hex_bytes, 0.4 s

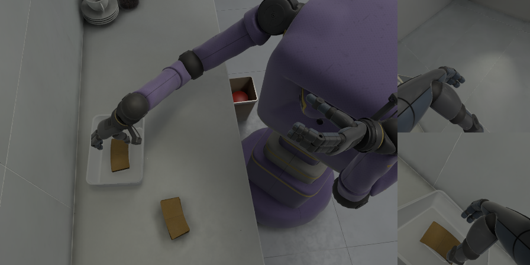R -261 915 408, 0 100 1, -99 0 -12, 68, tips 17 -2 105, 26 82 106, 7 82 106. L 193 503 278, -85 -9 51, 46 31 83, 83, tips 17 11 104, 26 -92 107, 7 -92 107. Camera 1033, 0 90 44, 100 0 0

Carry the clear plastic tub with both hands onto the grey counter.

8038067FE8008008002D08008008008008008008008008006458887D4800800800000800800800800800800800800800
